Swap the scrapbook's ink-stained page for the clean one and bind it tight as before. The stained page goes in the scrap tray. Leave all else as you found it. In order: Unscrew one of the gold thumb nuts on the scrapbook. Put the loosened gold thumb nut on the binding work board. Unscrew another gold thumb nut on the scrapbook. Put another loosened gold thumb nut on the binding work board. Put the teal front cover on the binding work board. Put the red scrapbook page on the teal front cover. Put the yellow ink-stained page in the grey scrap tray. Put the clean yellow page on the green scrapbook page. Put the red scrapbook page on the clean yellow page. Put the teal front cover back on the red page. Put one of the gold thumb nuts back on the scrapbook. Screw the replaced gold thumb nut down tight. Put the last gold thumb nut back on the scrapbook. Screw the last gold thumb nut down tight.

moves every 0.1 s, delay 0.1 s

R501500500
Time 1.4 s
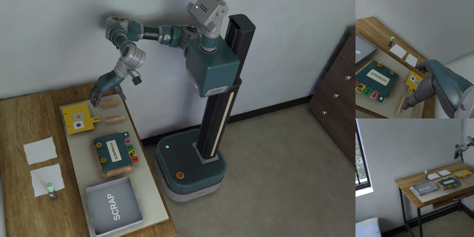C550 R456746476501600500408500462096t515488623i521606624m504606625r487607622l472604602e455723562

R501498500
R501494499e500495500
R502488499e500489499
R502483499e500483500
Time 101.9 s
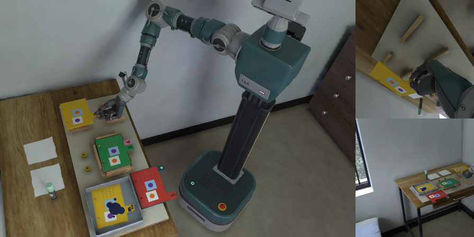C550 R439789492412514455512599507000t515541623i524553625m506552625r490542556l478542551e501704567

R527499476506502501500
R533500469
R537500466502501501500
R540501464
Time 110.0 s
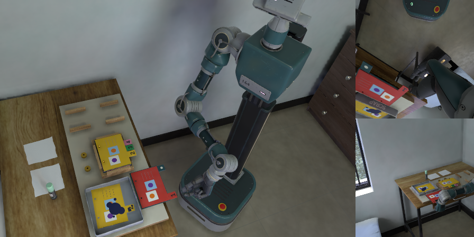C550 R537807411414538466535593514017t515531624i524562626m506563625r490540566l479539559e538768494

R483501492
R482500492
R484500493e497498497
R488499495
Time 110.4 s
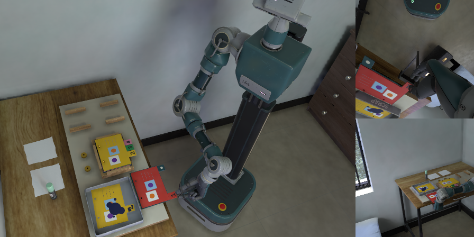C550 R530807408414539467536592513017t515531624i524562626m506563625r490540566l479539559e535766493

R493500497
R496500498
hold
hold
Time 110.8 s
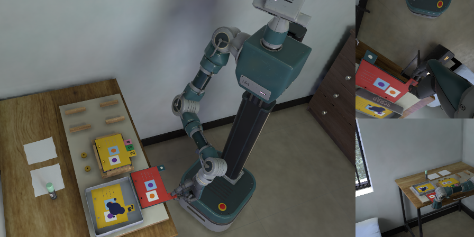C550 R526807407414539467536592513017t515531624i524562626m506563625r490540566l479539559e535766493

hold
Rt500504501i500494500m500495500
hold
Rt500504500i500494500m500495500
Rt500506500i500494500m500495500
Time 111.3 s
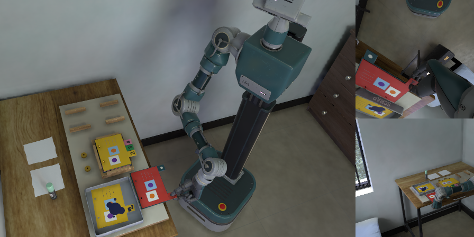C550 R526807407414539467536592513008t515534625i524557626m506558626r490540566l479539559e535766493

Rt500506500i500494500m500495500
Rt500505500m500494500
R501499500500500502500t500502499m500499499
R501498500498500505500t502517493i497491496m500494496r500500499l500501499
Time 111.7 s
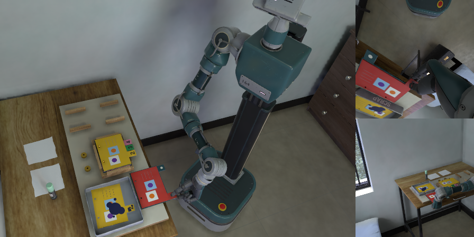C550 R526807407413538467535593513001t515537625i524553626m506553626r490540566l479539559e535766493

R502496500497500509500t504532484i495484492m499488492r500500497l501500498
R503493501495500512500t506540477i494479489m498483489l501500497
R503486501495500513500r500500497l501500497
R503477501496500511500t507537479i499478489r500500497
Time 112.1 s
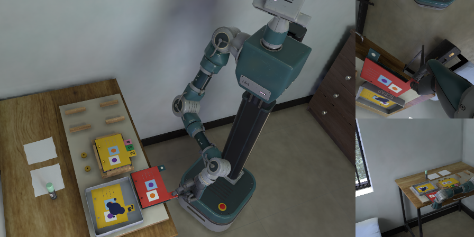C550 R526804407409524466523597508000t515541624i521552626m507552624r490540563l479539557e535766493

R503473500497500508500i495479489r500500497l500500498
R502477500498500505500t505537478i495480490m497484491r500500497l500500498
R502485501499500504500
R502492501r500501497l500501498
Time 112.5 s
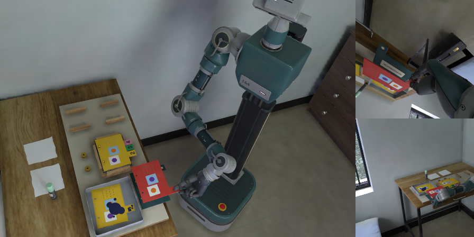C550 R527794407407513465513599504000t516541624i523552626m507552624r491540560l479539554e534765492

R502496500
hold
Ri496479489r499501498l500501499
hold
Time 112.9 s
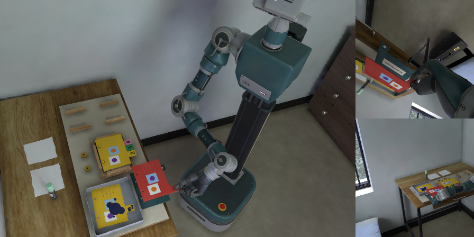C550 R527793407407512465511599504000t516541624i522552626m507552624r491541558l479540553e534765492

hold
R495498505r500502499l500501499
R487496511501500501500
R478495519502501501500
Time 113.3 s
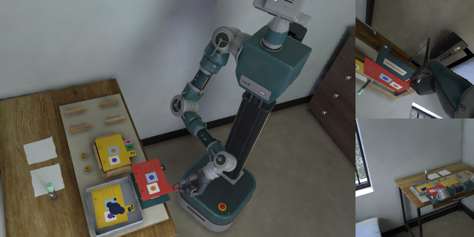C550 R524792409407512465511599505000t516541624i523552626m507552624r490543556l478542551e532765494

R472495525502501500500
R465497530
R461499533
R460500534
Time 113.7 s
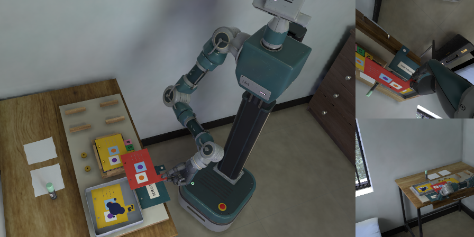C550 R510791422407513466511599506000t516541624i523552626m507552624r490543556l478542551e522762507

R460500534
R461500532
R465501530
R472501524
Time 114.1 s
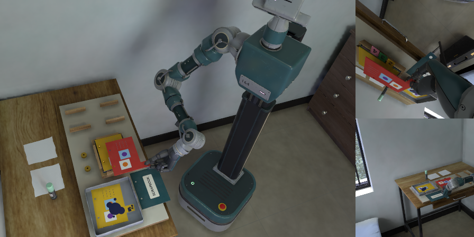C550 R493791436407513466511599506000t516541624i523552625m507552624r490543556l478542551e513755524

R479503518
R484503513
R488503510
R493502507501499500500
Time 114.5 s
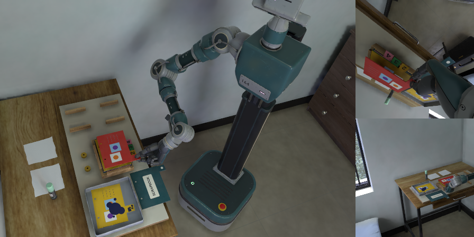C550 R485793442407513466511599506000t516541624i523552625m507552624r490543556l478542551e509751531

R497501504
hold
hold
R501502500t504537479i495480490
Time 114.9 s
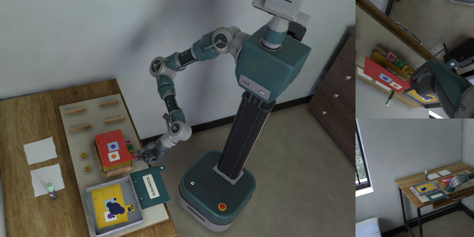C550 R484793443407513465512599507000t516541624i523552625m507552624r490543556l478542551e509750532

R501504500499500500500
R501505501499499500500
R501505501t504537478i494483491
R501505500
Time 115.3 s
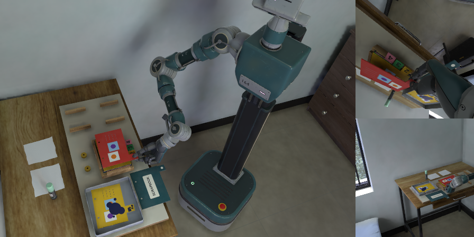C550 R484795443407513465512599506000t516540624i525551625m508552624r490543556l478542551e509750532

R502504500
R502504500501500498500
R501503500502500495500
R500502500503500490500
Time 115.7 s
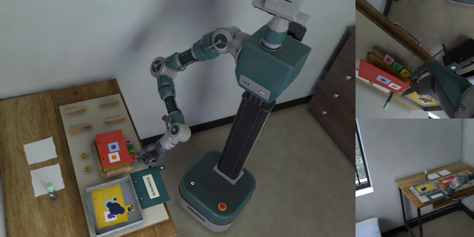C550 R484797443408515465514599507000t516541624i525551625m508552624r490543556l478542551e509751532

R500502500505500486500
R500501500505500485500
R500501500504500487500i494483492m497482489
R501501500503500492500
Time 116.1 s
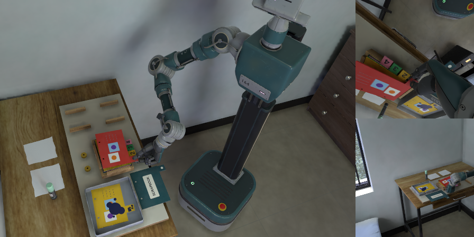C550 R484799443413535466532594513000t515542623i525551625m508554625r490543556l478542551e507748532

R501500500502500496500
R501500500501500497500t506534480i495478489
hold
hold
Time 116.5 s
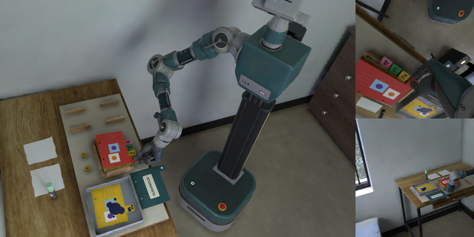C550 R484799443415541467538591515000t514542623i523552626m506554626r490543556l478542551e506747531

R501500500500500499500i495480490
hold
hold
R502499500499500503500
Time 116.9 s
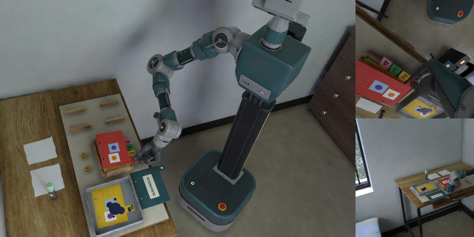C550 R484799443415541467539591515000t514542623i523552626m506554626r490543556l478542551e506747531

R502498500497500508500
R502498501495500512500
R502497501494500515500
R502496501494500517500
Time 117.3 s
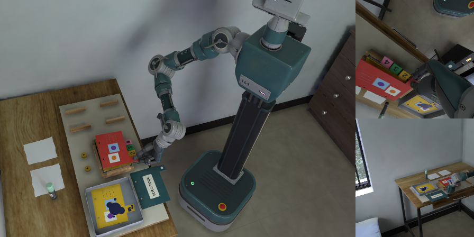C550 R484798443410525465523597509000t515542623i523552626m506553625r490543556l478542551e508749533

R501494500494500516500
R501494501495500512500
R502493500496499507500
R502494500498499504500
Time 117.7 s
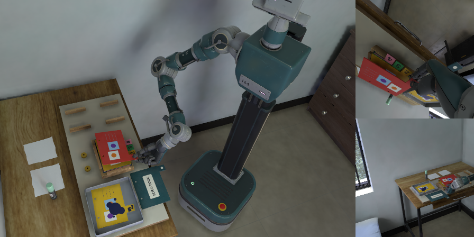C550 R484795443407506464506600502000t515542623i523552626m506553625r490543556l478542551e510751534

R501496500499500503500
hold
R501499500500500501500
hold
hold
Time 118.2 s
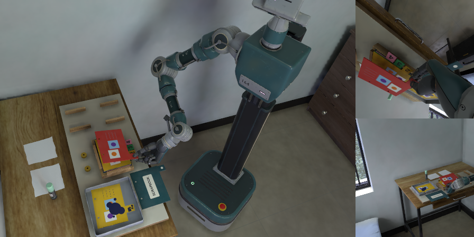C550 R484794443407503464503600501000t515542623i523552626m506553625r490543556l478542551e510751534

R501498500502500496500
R501498500503500492500
R500497499504499489500i495479489
R501497499504499488500
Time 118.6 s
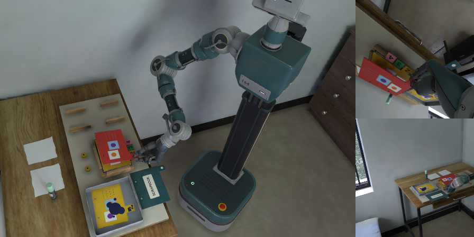C550 R484794443408512464511599504000t515542623i523552626m506553625r490543556l478542551e509750534

R501497499503499491500
R502499500502500495500
R501499500501500497500
hold
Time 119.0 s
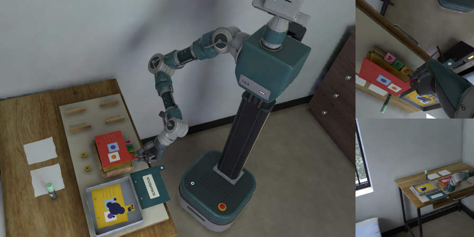C550 R484794443410525463523597508000t515542623i523552626m506553625r490543556l478542551e507747534

R501498500500500499500
R501499500
hold
hold
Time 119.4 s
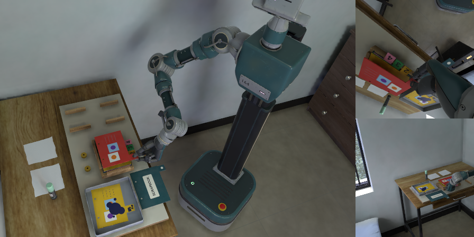C550 R484794443411526463524597508000t515542623i523552626m506553625r490543556l478542551e506747534

R501502499t505534481i495479489
R501504499501500501500
R502505499
R501504499
